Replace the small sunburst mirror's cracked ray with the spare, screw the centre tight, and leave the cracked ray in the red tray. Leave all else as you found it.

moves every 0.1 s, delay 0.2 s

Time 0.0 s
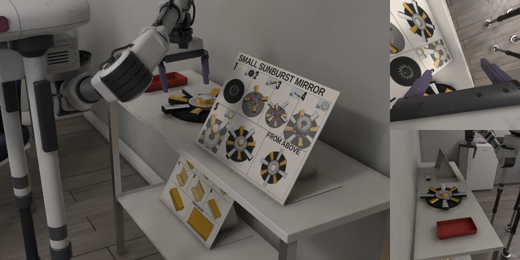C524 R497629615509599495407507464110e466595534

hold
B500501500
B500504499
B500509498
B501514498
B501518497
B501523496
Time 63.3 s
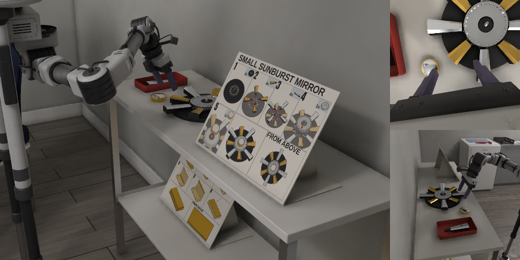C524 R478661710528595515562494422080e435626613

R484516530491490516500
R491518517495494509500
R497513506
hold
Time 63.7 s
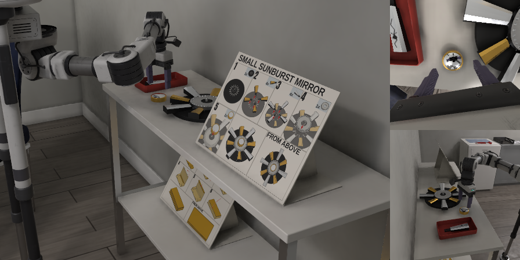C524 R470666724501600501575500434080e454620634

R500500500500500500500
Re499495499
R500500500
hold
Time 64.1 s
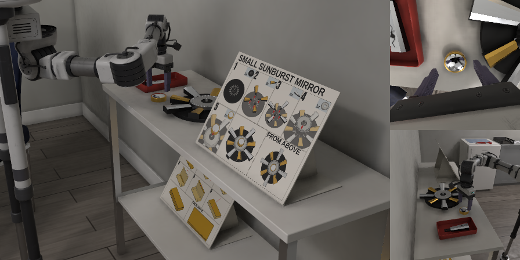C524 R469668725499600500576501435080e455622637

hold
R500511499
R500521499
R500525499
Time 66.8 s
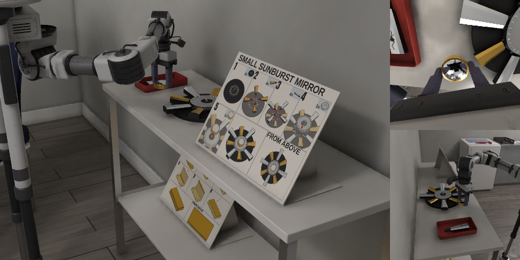C524 R475662722499600501574501433057e454620635

R547496473500506500500e497498496
R547500473500506500500
R547504473500506499500
R545508475499506499500
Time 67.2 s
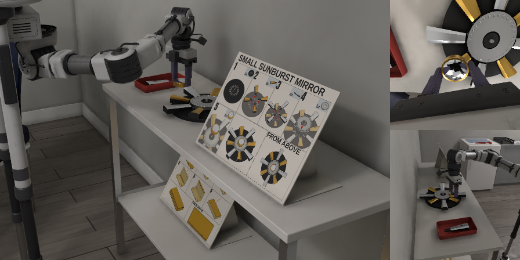C524 R493659712498600501568502427057e452618633

R540510478499505499500e503503504
R528513484500503499500e502504502
R517514490500502499500e501504501
R507511496e501504501
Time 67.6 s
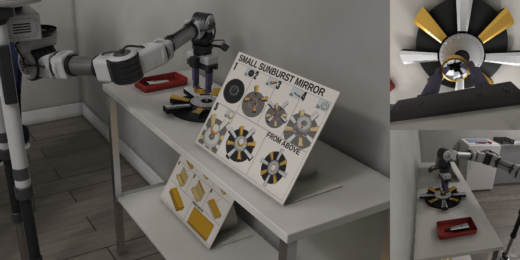C524 R510662702499600501562501422057e453620634

Re501502501
hold
hold
hold
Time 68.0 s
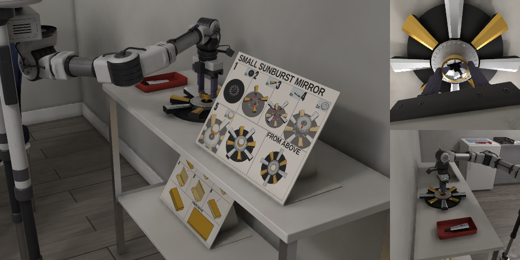C524 R513666701499600501561501421057e454621634

R499502499499500500500
R497504499
R497506499499500500500
R499506500
R500506500
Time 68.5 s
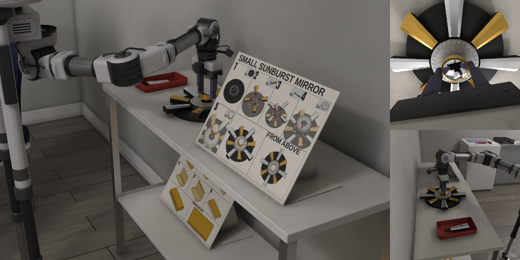C524 R513667700499600500561500421057e453621634

R500507500
hold
hold
R499501500500523500500
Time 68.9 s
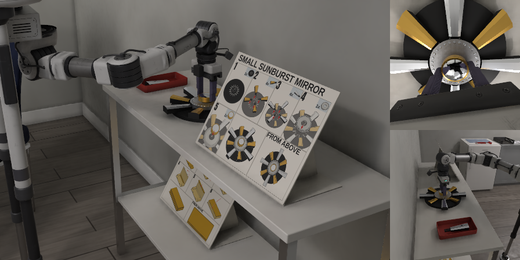C524 R513669700499600500561500421057e453623634

R499501500500546500500e499497499
R500501500500558500500
R500502500500558501500e500495501
R500501499500559501500
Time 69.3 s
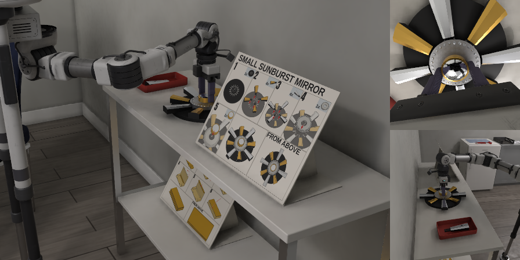C524 R512669700500600500536500407057e453623633

R500502499500559500500e499496499
R500501499500559500500
R500502499500559500500e499496499
R500502499500560500500
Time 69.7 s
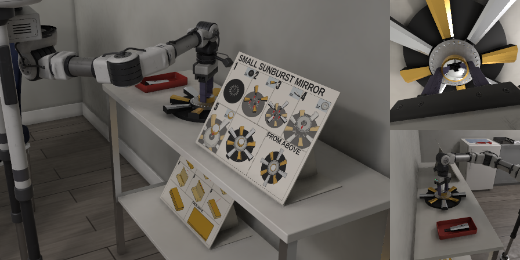C524 R512669701499600499457499410057e453621634

R500502499500560500500e499497499
R500502499500559500500
R500502498500559500500e498496498
R500502498500559500500e498493499
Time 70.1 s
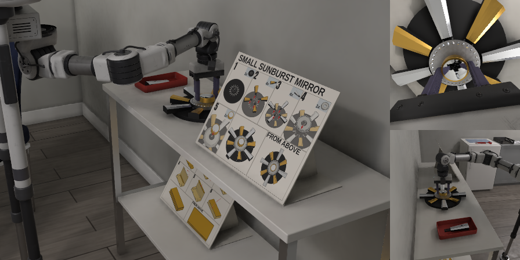C524 R513669701499600499405499470057e453620634

R500502498500559500500
R499502498500559500500e498496498
R499502498500560500500
R499502498500560500500e498492499
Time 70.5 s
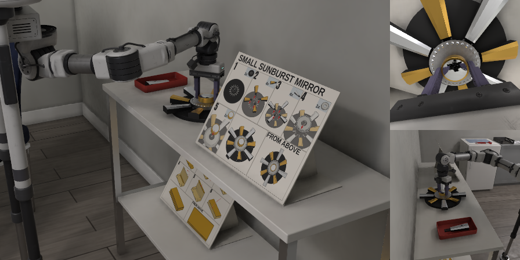C524 R513669701499600500413499549057e453618634

R499502498500559501500
R499502498500559501500
R499501498500559501500e499494500
R499501499500559501500
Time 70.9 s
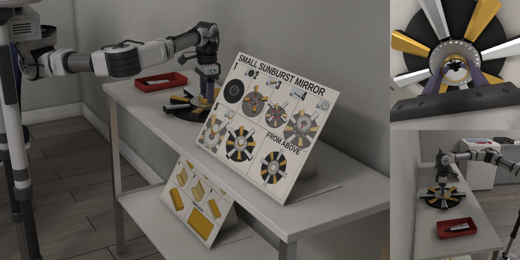C524 R513669700500600500476500597057e452615634

R498502499500559501500e498491500
R498501499500560500500
R498501499500560500500e498492500
R499501499500559500500
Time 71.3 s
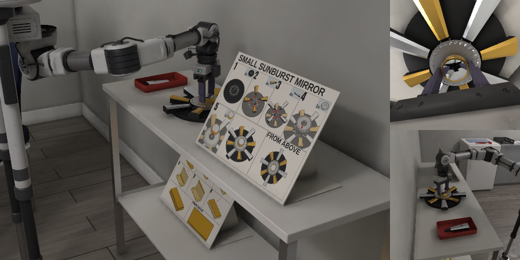C524 R513669700499600500555501584057e452613634

R499501499500559500500e498492500
R499501499500559500500e498489501
R499502500500555500511
R499502500500536500500
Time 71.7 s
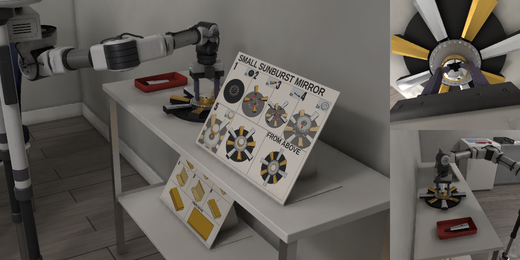C524 R513669700499600499599501517057e452610634

R499502500500516500500
hold
hold
R500499500
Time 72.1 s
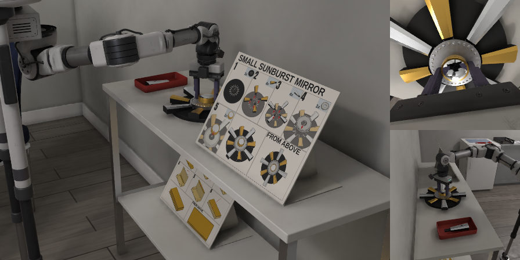C524 R512670700499600499594501465063e451607635

hold
hold
hold
R500500500500477500500e500502499
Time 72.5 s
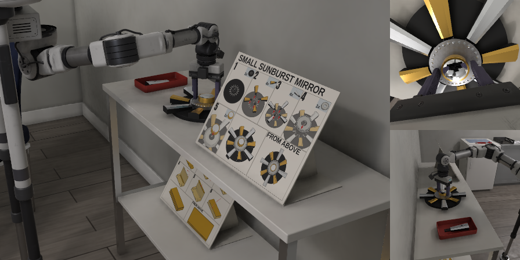C524 R512670700499600499594501465068e451607634

R500500500500453500500
R500500500500441500500e501509498
R500500500500440500500
R500500500500440500500e501507499
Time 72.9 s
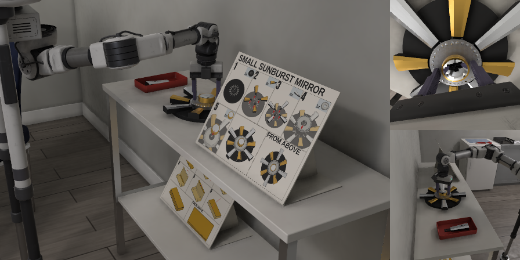C524 R512670700499600499600501505068e451609634

R500500500500440500500
R500500500500441500500e501507499
R500500500500440500500
R501500499499440500500e502506501
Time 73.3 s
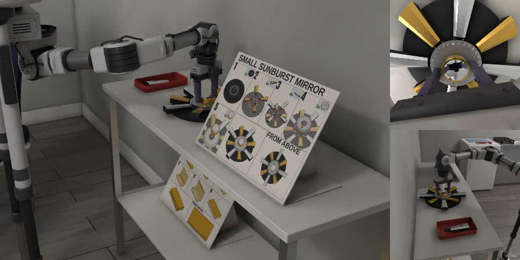C524 R512670700499600500563501578068e452612633

R501500500499440500500
R500500501500441500500e501505500
R500500500500441500500
R500500499499440500500e501502501
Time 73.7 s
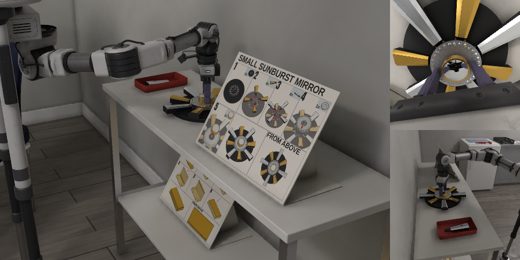C524 R513670700499600500484500599068e452615633

R500500500499440500500
R500500501500440500500e501503501
R500499501500440500500
R500499500500440500500
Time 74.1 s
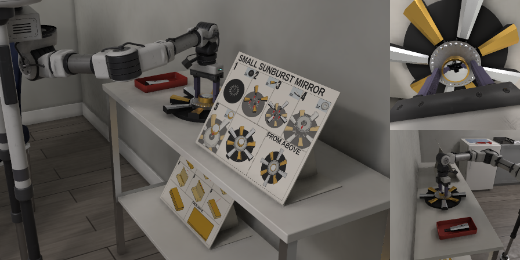C524 R512670700499600499416500555068e453617633

R500500501500440500500e501506500
R501500500500441500500
R500500501499441500500e500501500
R500500500499440500500
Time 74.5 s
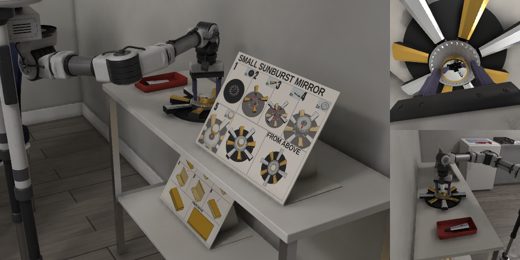C524 R513669700499600500403499474068e453620633

R500500500500440500500e501502501
R500500500500440500500
R500500500500444500500e500501500
R500500500500464500500
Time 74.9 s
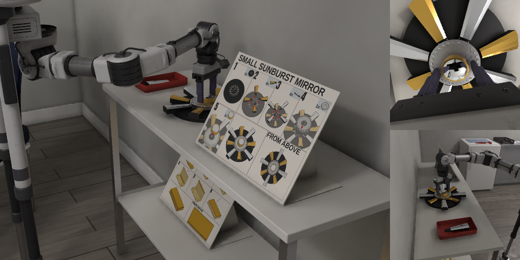C524 R513669701499600500454499411068e453621634

R500500500500485500500
hold
R500500500500500500460
R500500500500501500460
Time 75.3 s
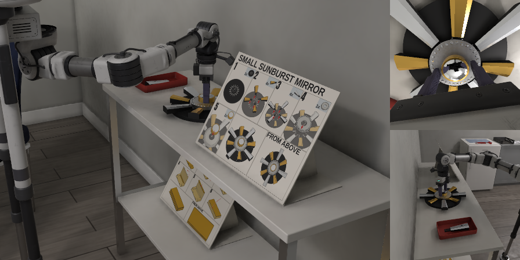C524 R512669701499600499496499400068e453622634

R500500500500501500460
R500500500500500500500
hold
R500500500500500500460
R500500500500504500490
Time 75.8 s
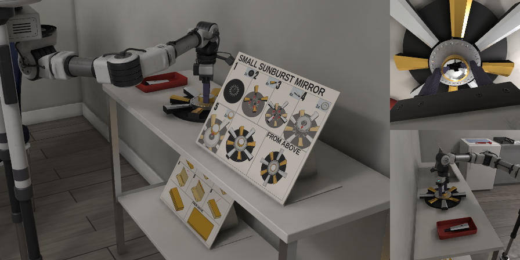C524 R512669701499600499496499400058e453622634

R500500500500523500490
R500500500500545500490e499497499
R500500500500557500500
R500500500500559500500e499494500
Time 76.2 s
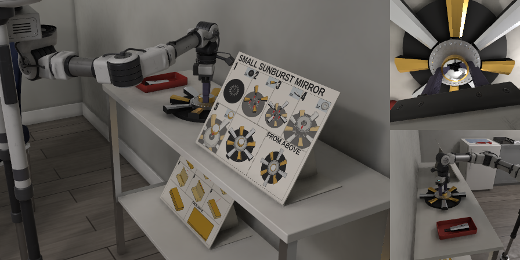C524 R512669700499600499484499401057e453622634

R500500500500560500500
R500500500500560500500
R500500500500560500500e499496499
R500500500500560500500
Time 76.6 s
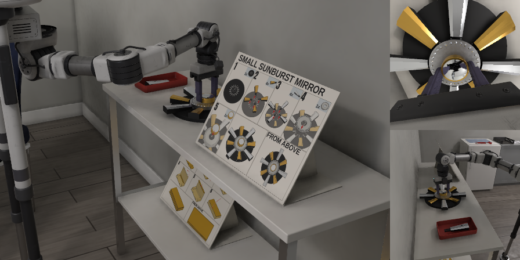C524 R513669701499600499417499444057e453620634

R500500499500560500500e499492500
R500500499500560500500
R500500499500560500500
R500500499500560500500e499493500
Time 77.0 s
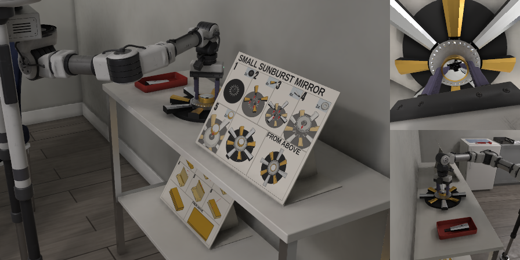C524 R513669701499600500403499524057e453619634

R499500499500560500500
R499500499500560500500
R499500499500559500500e499493500
R499500499500559500500
